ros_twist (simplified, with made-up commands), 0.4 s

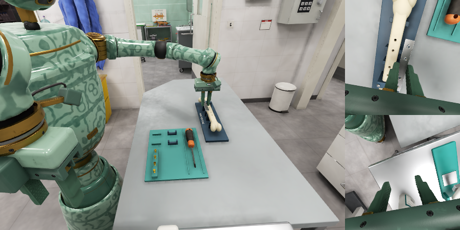R 410 -322 1101, 0 -1 -100, 98 21 0, 51. L 562 318 942, -1 1 -100, -94 -33 1, 15. Base. Camera 634 -413 1345, -26 80 -54, 95 29 -3

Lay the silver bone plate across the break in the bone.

right_twist: {linear: {x: 0.000, y: 0.000, z: 0.000}, angular: {x: 0.00, y: 0.00, z: 0.00}}
right_gripper: {position: 0.051}
left_twist: {linear: {x: 0.008, y: 0.004, z: -0.004}, angular: {x: 0.01, y: 0.00, z: -0.02}}
left_gripper: {position: 0.010}
cmd_vel: {linear: {x: 0.000, y: 0.000}, angular: {z: 0.000}}
